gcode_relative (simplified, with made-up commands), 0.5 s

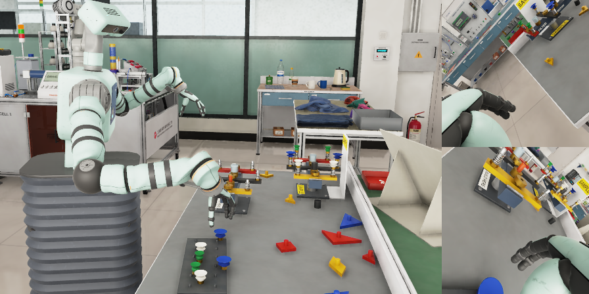R 421 -439 872, 0 0 -100, 72 70 0, 66, tips 13 0 105, 20 79 106, 5 78 105. L 400 411 1038, 0 0 -100, -98 17 0, 81, tips 13 10 103, 18 -89 104, 3 -90 105. Base. Camera 252 -1683 1382, 13 96 -23, 99 -13 1

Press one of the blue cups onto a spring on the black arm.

T1 G91 G1 X0.6 Y-0.2 Z-25.5 A0.0 B0.0 C0.3 S56.0
T1 M100 (thumb) -0.1 5.5 0.0
T1 M100 (index) 0.0 -6.0 -0.1
T1 M100 (middle) 0.0 -7.0 0.1
